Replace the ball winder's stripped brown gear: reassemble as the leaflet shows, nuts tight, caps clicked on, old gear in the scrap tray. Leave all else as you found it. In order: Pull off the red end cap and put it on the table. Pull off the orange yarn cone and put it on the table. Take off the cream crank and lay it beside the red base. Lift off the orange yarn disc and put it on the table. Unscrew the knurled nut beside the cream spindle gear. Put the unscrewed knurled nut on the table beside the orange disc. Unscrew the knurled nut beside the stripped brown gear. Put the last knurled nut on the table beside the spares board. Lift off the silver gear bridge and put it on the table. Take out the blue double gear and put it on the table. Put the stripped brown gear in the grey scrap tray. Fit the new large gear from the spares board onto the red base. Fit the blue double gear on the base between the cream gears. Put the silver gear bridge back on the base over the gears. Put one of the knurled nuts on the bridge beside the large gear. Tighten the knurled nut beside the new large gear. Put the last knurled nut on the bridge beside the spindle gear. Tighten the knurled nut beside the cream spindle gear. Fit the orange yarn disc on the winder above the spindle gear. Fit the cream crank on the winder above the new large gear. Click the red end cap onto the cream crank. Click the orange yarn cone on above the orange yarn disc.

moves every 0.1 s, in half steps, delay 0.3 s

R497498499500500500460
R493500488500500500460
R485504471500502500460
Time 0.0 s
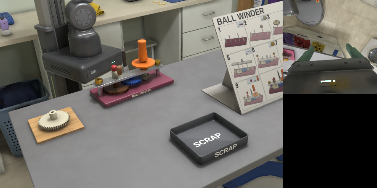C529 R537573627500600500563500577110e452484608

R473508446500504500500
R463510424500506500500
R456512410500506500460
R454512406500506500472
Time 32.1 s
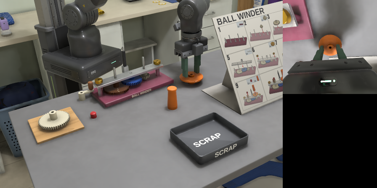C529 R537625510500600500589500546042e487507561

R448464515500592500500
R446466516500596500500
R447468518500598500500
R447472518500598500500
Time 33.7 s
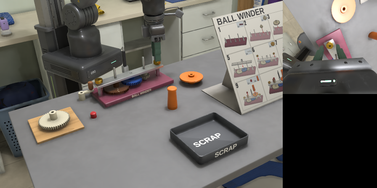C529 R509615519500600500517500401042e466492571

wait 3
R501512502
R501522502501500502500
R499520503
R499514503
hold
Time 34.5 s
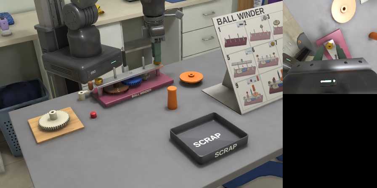C529 R509617519500600500517500401042e468493570

hold
hold
R498498501500500500460
R498498501500500500460
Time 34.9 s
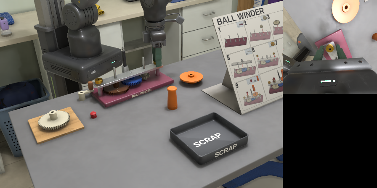C529 R509619519500600500517500401042e469494569

R498500501499500498460
hold
R498498501498500501474
R498498501
R498498501500476500500
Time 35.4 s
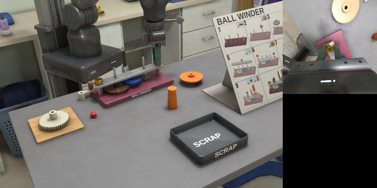C529 R509620519500600500517500401025e469493569

R498498501500432500500
R498498501500404500500
R498498501500396500500
R498498501500394500500
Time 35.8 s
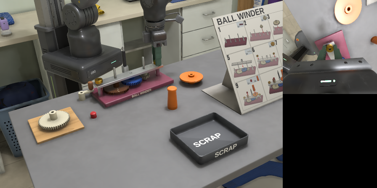C529 R509620519500600500540500408024e469493569

R498498501500394500500
R498498501500394500500
R498498501500394500500
R498498501500394500500
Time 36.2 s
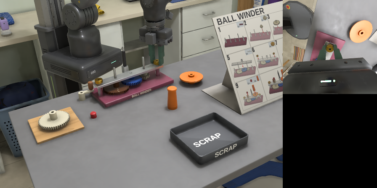C529 R509619519500600500597500475024e469493569

R498498501500394500500
R498498501498394501500
R498498501498394501500
R498498501498394501500
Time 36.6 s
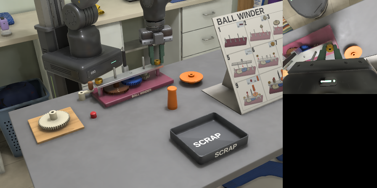C529 R509619519500600500590500544024e469493569

R498498501498394501500
R500498500498394501500
R500498500498394501500
R500498500498394501500
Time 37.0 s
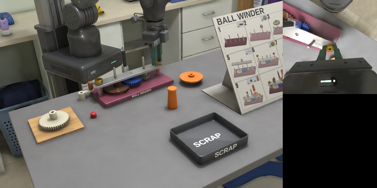C529 R509619519500600500521500598024e469493569

R498498501498394501500
R498498501498394501500
R498498501498394501500
R498498501498394501500
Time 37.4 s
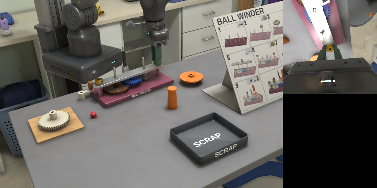C529 R509619519500600500452500588024e469493569

R498498501500394500500
R498498501500394500500
R498498501500394500500
R498498501500394500500
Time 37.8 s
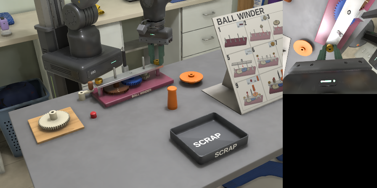C529 R509619519500600500401500516024e469493569

R498498501500394500500
R498498501500418500500
R498498501500462500500
R498498501500490500500
